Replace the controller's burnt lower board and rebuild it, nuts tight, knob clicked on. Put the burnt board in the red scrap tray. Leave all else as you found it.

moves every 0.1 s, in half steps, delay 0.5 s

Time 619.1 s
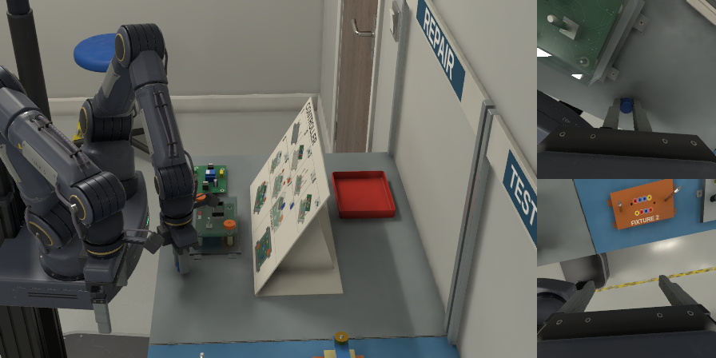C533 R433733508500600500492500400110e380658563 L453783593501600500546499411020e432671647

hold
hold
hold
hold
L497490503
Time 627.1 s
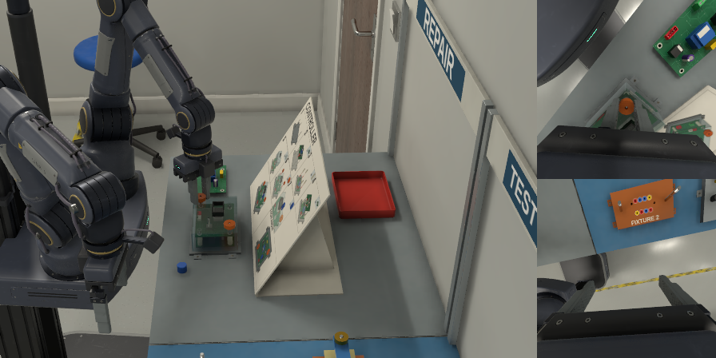C533 R433733508500600500492500400110e380658563 L461769640500600500571500570024e415656674

hold
hold
L499500501500548500500e505500507
L499500501500598500500
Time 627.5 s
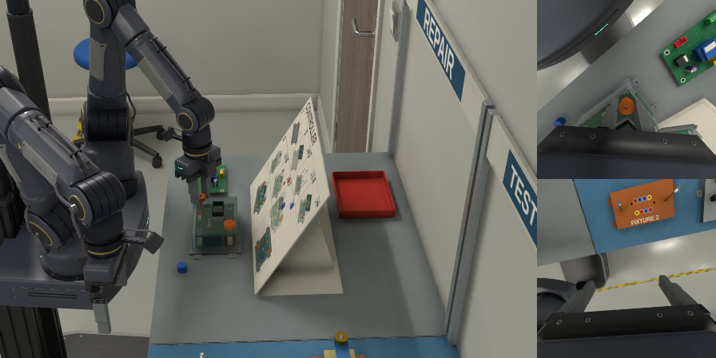C533 R433733508500600500492500400110e380658563 L461769640500600500564500576033e413656672

L499498501500620500500
L497498503500620500500
L499498501500618500500
L499500501500616500500
L499500501500616500500
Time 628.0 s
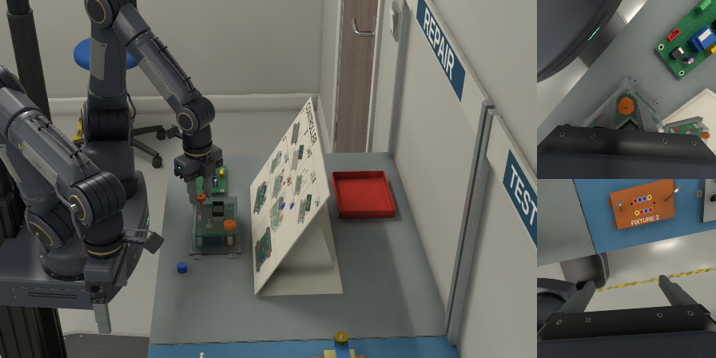C533 R433733508500600500492500400110e380658563 L461769640500600500587500550033e414656674

L497500503500620500500
L499498501500618500500
L499498501500618500500
L499498501500620500500
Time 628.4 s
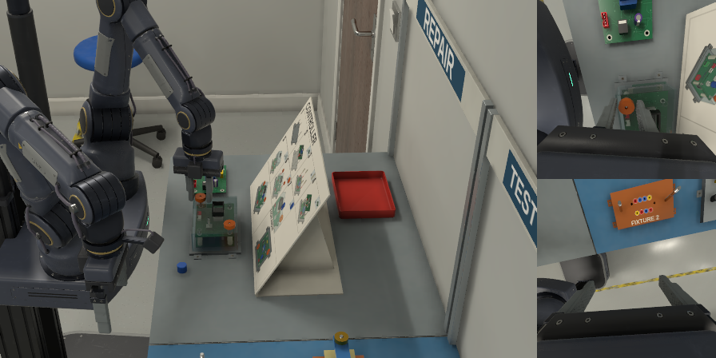C533 R433733508500600500492500400110e380658563 L461768640500600500594500465033e419657680

L497500503500618500500
L499500501500616500500
L499500501500618500500
L499498501500616500500
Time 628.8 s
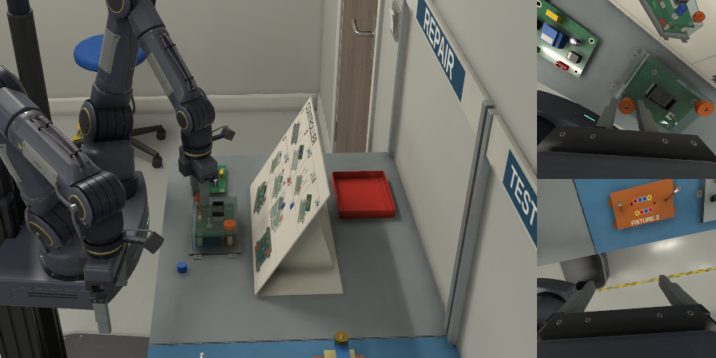C533 R433733508500600500492500400110e380658563 L461768640500600500532500405033e423658686

L499498501500618500500
L499500501500618500500
L499500501500616500500
L499500501500618500500
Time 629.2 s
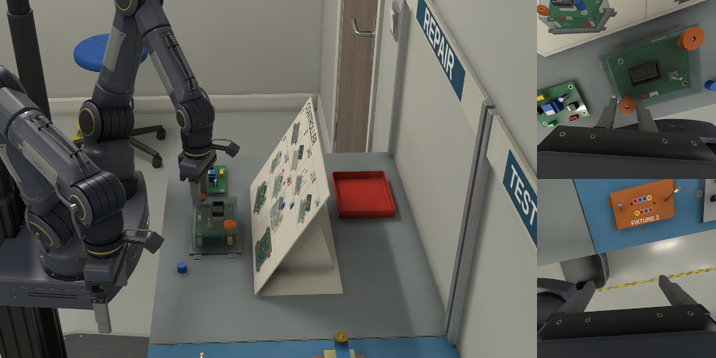C533 R433733508500600500492500400110e380658563 L461769640500600500439500421033e427659690

L499498501500618500500
L497498503500616500500
L497500503499620499500
L499500501499618499500
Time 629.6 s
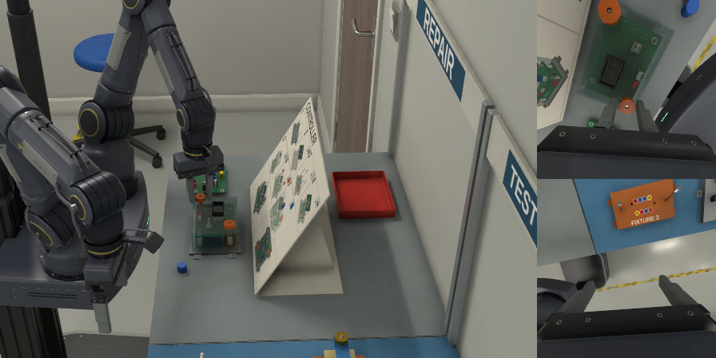C533 R433733508500600500492500400110e380658563 L461769640500600500401500486033e431661694

L499498501500616500500
L499498501501616499500
L499500501500618500500
L499500501500616500500
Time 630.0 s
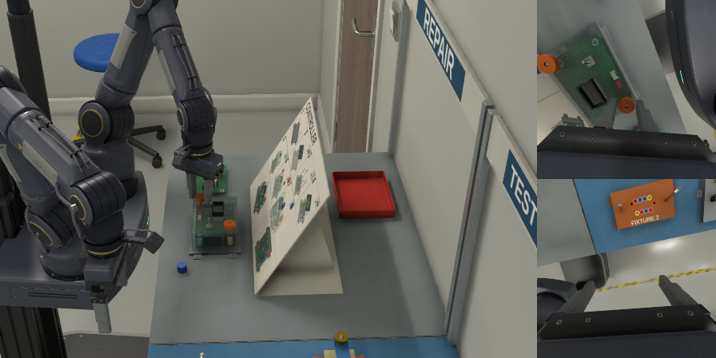C533 R433733508500600500492500400110e380658563 L461769640500600500427500568033e435663698

L499500501500618500500
L499500501499618499500
L499498501499612499500
L497498503500584500500
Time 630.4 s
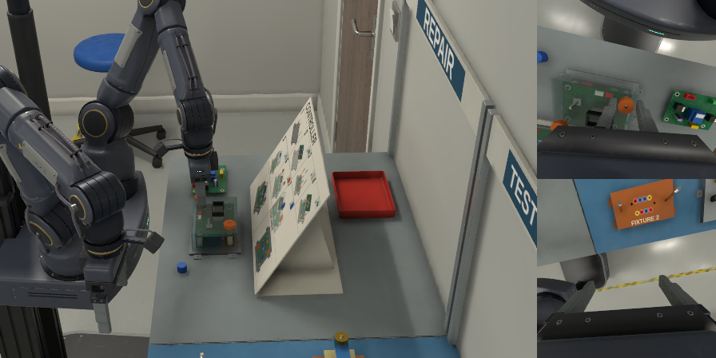C533 R433733508500600500492500400110e380658563 L461768640500600500516500599033e439666701

L497500500500556500482
L499500501500526500500
hold
L499498501500500500500
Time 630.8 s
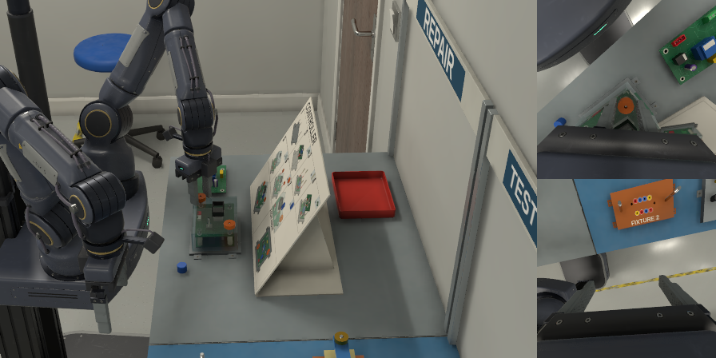C533 R433733508500600500492500400110e380658563 L461768640500600500584500554033e444669706

hold
hold
hold
hold
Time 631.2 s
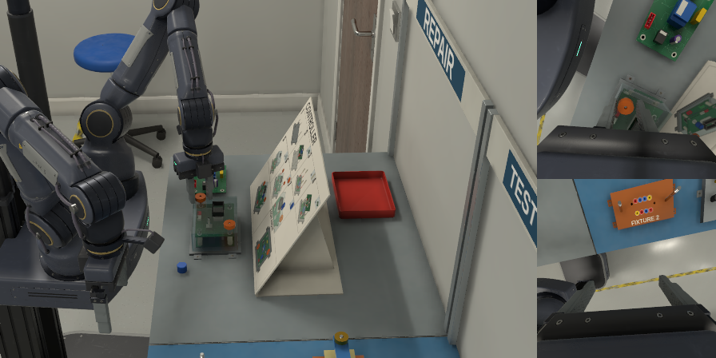C533 R433733508500600500492500400110e380658563 L461769640500600500592500539026e445671707

L499498501500450500500
L499498501500402500500
L500498503500382500500
L500498503500382500500
L500498503500382500500
L500498503500380500500
L500498503500380500500
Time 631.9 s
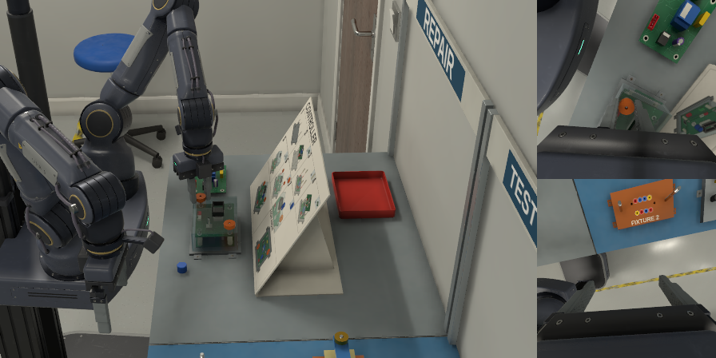C533 R433733508500600500492500400110e380658563 L461769640500600500580500560025e443669705

L502498504500382500500
L502498504500380500500
L502498504500380500500
L502498504500380500500
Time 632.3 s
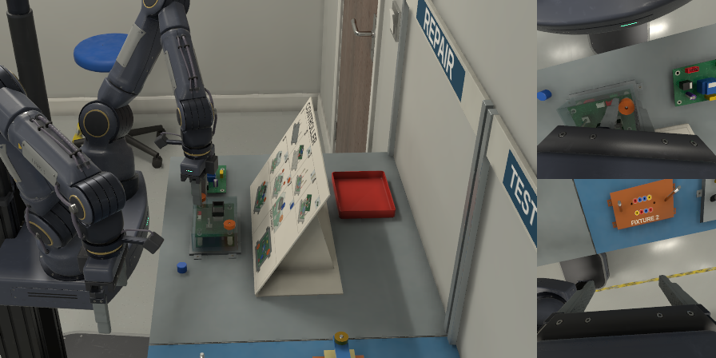C533 R433733508500600500492500400110e380658563 L461769640500600500505500600025e438665701

L500498506500382500500
L500498506500382500500
L500498506500382500500
L499498504499382501500
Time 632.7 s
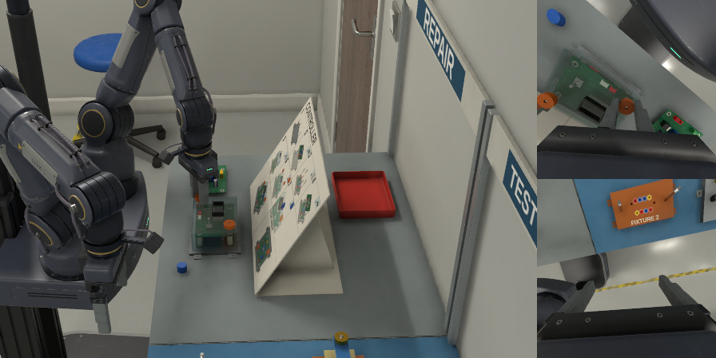C533 R433733508500600500492500400110e380658563 L461769640500600499426501568025e435663697

L499498504499380501500
L499498504499380501500
L497498506499380501500e478490477
L497498506499382501500
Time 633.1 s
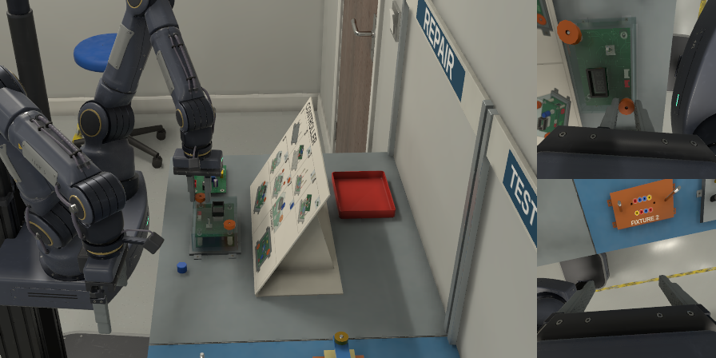C533 R433733508500600500492500400110e380658563 L461769640501600500401500487025e431661694

L497498503499380501500
L497498503499384501500
L497498503499380501500
L497498503499380501500
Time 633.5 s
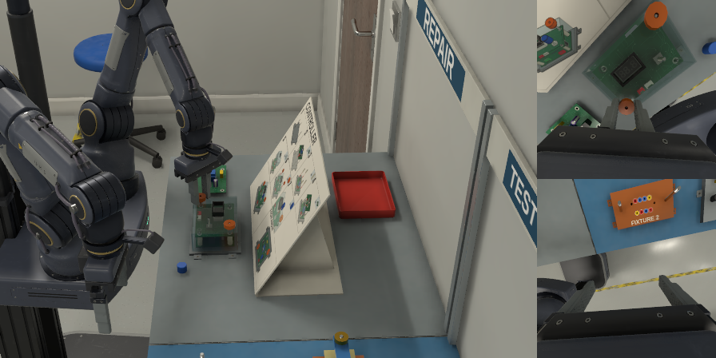C533 R433733508500600500492500400110e380658563 L461768640501600500447500415025e427659689

L497498503499380501500
L497498503500380500500
L499498501500382500500
L499498501500382500500
